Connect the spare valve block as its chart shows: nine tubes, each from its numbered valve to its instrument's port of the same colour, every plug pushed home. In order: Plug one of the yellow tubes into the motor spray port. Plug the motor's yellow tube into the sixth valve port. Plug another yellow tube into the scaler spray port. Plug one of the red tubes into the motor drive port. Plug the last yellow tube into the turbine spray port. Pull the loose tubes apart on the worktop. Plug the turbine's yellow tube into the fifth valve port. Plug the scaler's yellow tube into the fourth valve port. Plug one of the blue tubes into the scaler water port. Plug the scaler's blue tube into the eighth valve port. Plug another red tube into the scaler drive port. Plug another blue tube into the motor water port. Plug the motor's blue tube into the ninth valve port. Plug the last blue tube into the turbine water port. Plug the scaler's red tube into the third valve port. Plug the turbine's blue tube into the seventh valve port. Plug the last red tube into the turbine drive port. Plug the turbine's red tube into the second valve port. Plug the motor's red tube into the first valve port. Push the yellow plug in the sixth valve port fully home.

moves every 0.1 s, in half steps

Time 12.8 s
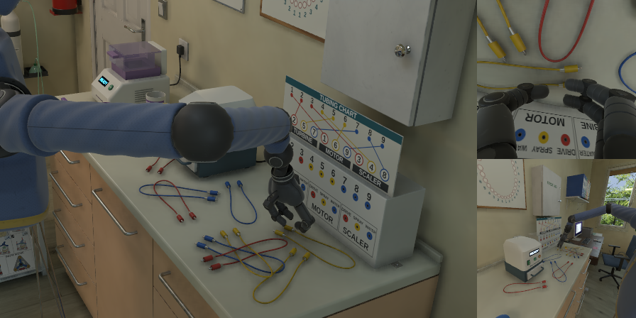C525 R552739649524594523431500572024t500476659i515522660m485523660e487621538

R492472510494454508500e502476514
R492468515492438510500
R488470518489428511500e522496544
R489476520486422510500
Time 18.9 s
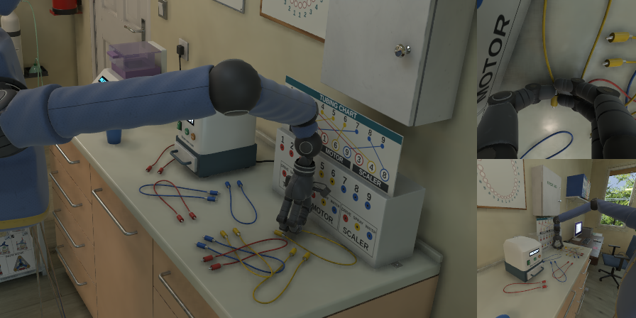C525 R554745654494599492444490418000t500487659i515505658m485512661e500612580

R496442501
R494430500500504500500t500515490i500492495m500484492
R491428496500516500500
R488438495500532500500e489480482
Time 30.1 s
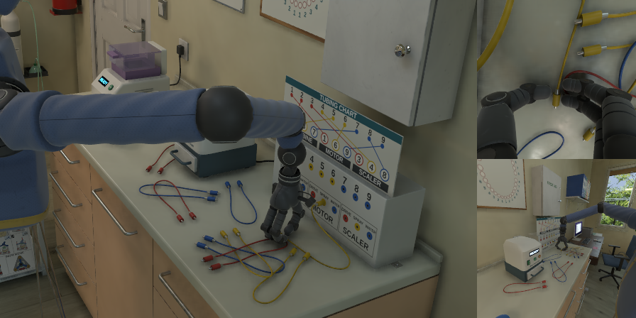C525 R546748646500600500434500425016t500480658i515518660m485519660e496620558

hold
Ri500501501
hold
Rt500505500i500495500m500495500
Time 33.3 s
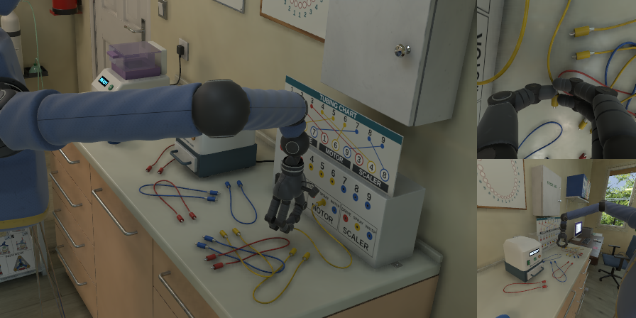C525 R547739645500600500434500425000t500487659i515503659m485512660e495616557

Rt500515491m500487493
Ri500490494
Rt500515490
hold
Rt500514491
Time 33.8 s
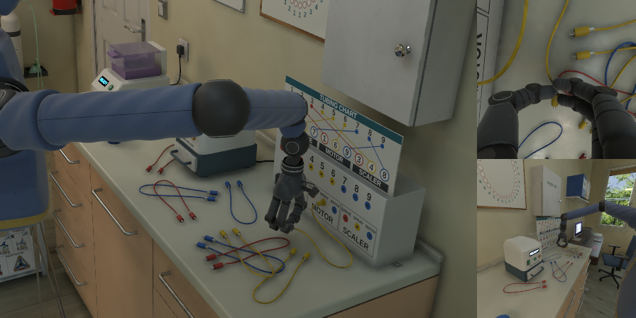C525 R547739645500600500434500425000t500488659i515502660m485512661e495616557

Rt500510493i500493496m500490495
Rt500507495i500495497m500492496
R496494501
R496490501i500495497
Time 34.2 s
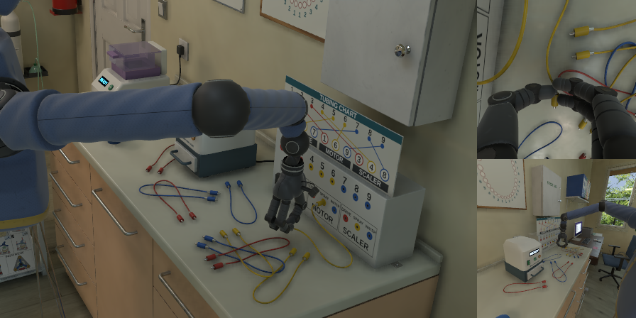C525 R547739645500600500434500425000t500487659i515503660m485512661e494616557

R498480501
R499468502
R499454502500506500500
R501442502500518500500
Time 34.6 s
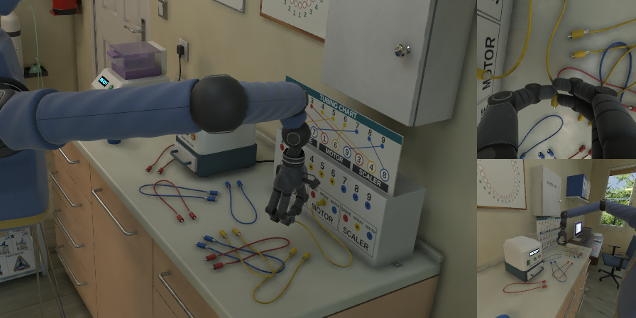C525 R548731645500600500431500427000t500487659i515503660m485512661e493613556

R504438501501532502500e494478502
R509436504501548502500t500509495
R512440505501562502500t500510494i500494496m500491496e495480505
R514450505501576502500t500512493i500492495m500490495e495474512
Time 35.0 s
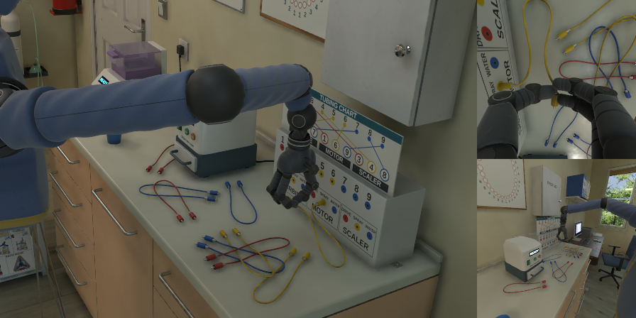C525 R550719646499600502408500460000t500487659i515503660m485512661e492608556

R516454504500582500500t500513492i500491495m500488494e496480509
R518458503500582500500t500514491i500490494m500487493e496480509
R518458503502586499500t500515489i500489493m500486492e494476510
R518458505502586499500t500515490e496484507
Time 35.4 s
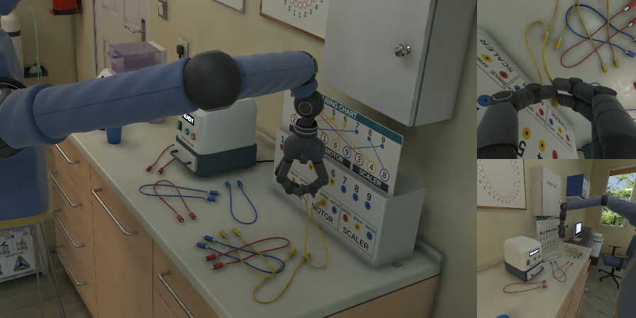C525 R554710646501600503403500523000t500487660i515502660m485512661e490602557

R518462505502582499500e501492510
R518464505502580499500e498480515
R517470508501572498500e498480517
R517480508499560498500
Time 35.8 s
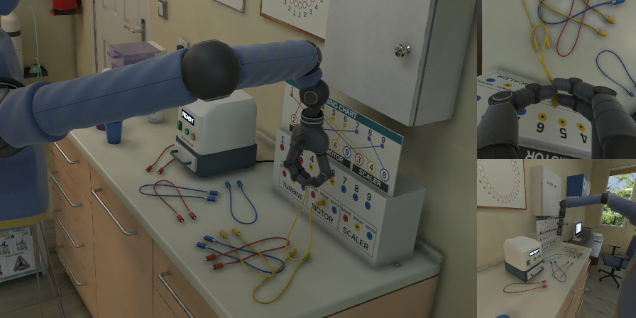C525 R559703647504600503431500573000t500488660i515502660m485512661e489597560

R519492509500544500500
R520504511500528500500
R518512512499514498500
R513514511t500514491i500491494m500487493
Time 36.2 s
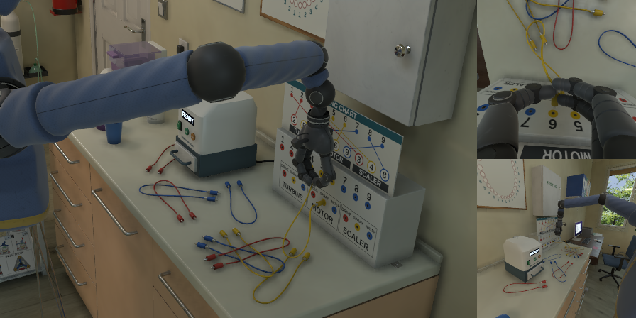C525 R564705649504600502446500584000t500488660i515502660m485512661e491599564

R509510510t500511493i500494496m500490495
R506504507t500508495i500496497m500492496
R501502504
hold
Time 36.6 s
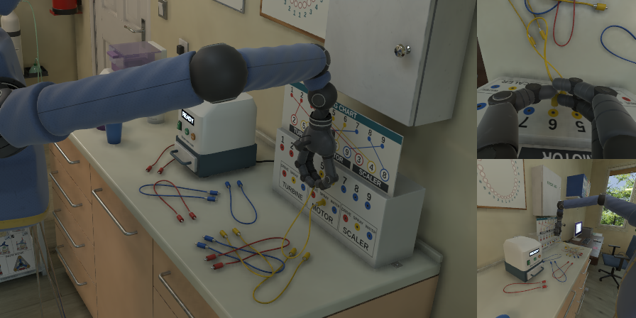C525 R565707650504600502446500584000t500487660i515502660m485512661e492601565

hold
hold
hold
hold
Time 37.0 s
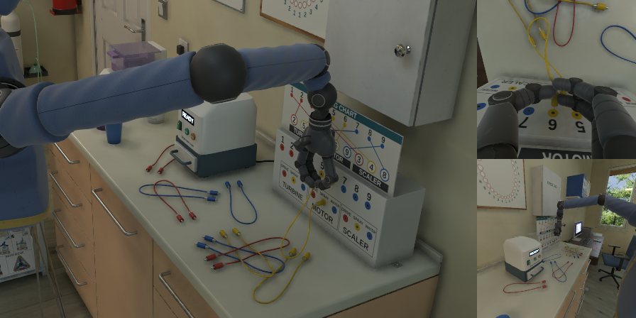C525 R565707650505600502446501584000t500487660i515502660m485512661e492601565

hold
hold
hold
hold
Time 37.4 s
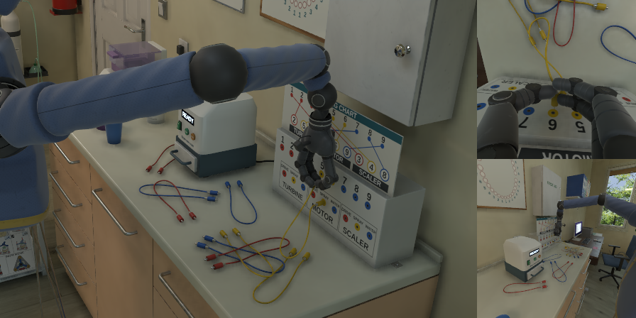C525 R565707650505600502446501584000t500487660i515502660m485512661e492601565

hold
R501498502500502500500
R504500505502504499500
R506502507502506499500
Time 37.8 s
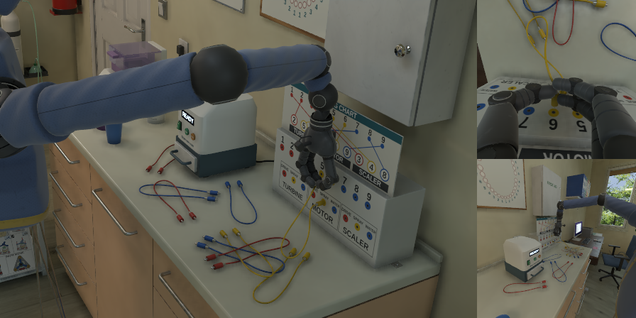C525 R566708651505600503448500585000t500487660i515502660m485512661e493601566

R508502506500506500500
R508500508500504500500
R507498509500502500500
R504498507
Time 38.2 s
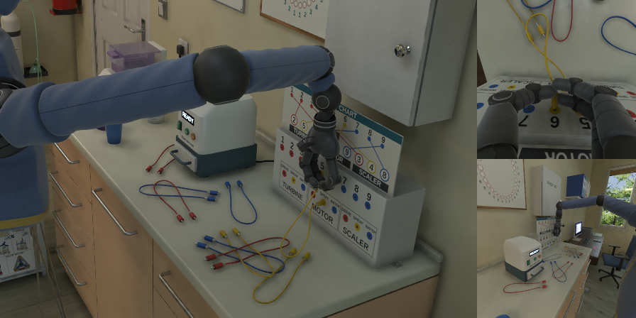C525 R568708652504600503450500587000t500487660i515502660m485512661e494602568

R506496507
R505496505
R503498503i500495497
R501498504t500510493i500494496m500490495
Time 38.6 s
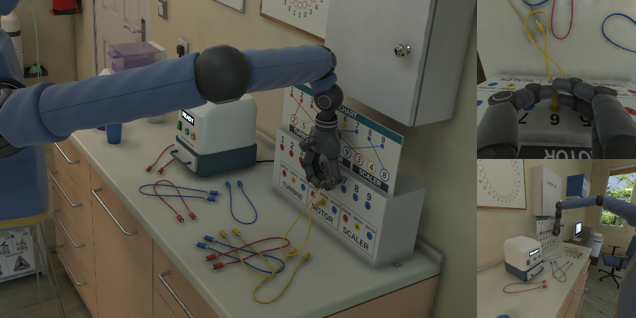C525 R569709653504600503450500587000t500487660i515502660m485512661e494602569

Rt500512492i500492495m500489494
R501496502t500513492i500493496m500488494
Rt500514491i500493496m500487493
Rt500515490i500493495m500485492
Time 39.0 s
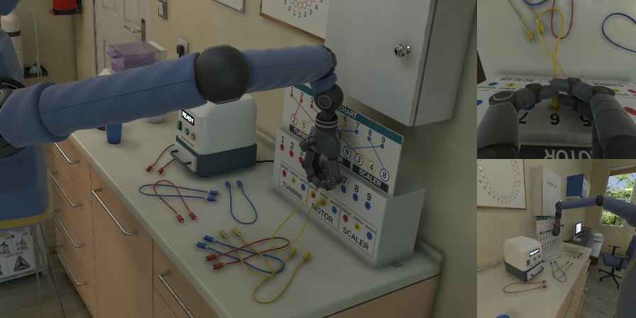C525 R570709653504600503450500586000t500488659i515499658m485513661e494603570

hold
Ri500493495
hold
R499494502
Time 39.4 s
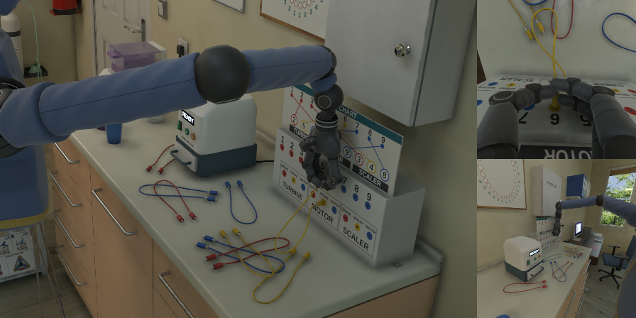C525 R570708653504600503450500586000t500488659i515499658m485513661e494603570

R499492504
R501492504
R504492505e504498514
R507492509e505498517
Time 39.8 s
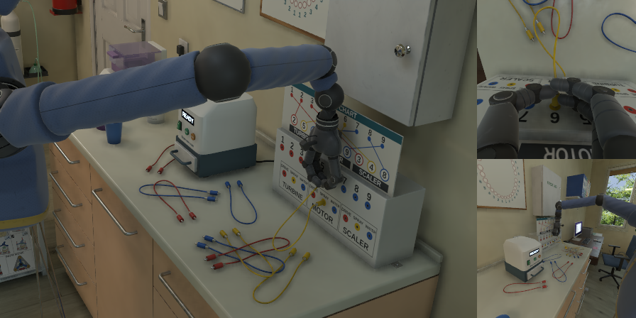C525 R570708653504600503450500587000t500488659i515499658m485513661e494602570

R511492509e507504517
R513494509e507504517
R510496508
R508494508
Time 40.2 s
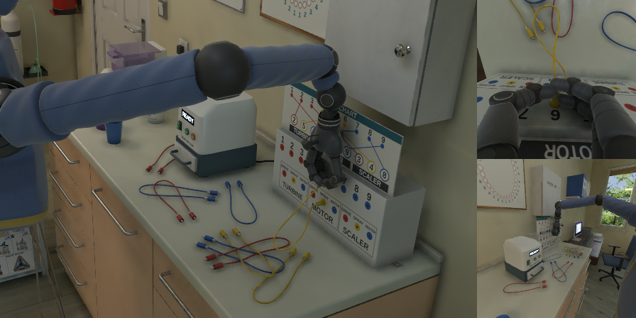C525 R571708654504600503450500587000t500489659i515499658m485513661e495601572

hold
hold
Rt500514490i500494495m500485492
Rt500507494i500502499m500491495
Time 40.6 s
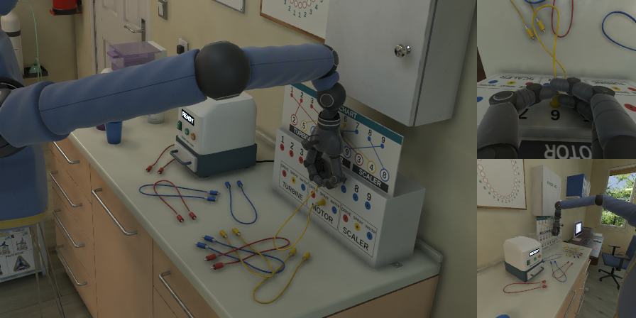C525 R571708654504600503450500586000t500489659i515499658m485513661e495602573

R506496507t500498498i500512501m500499498
R504494505t500494499m500503499
R501494504t500493500i500514502m500504499
R501492502t500493501i500514503m500504500
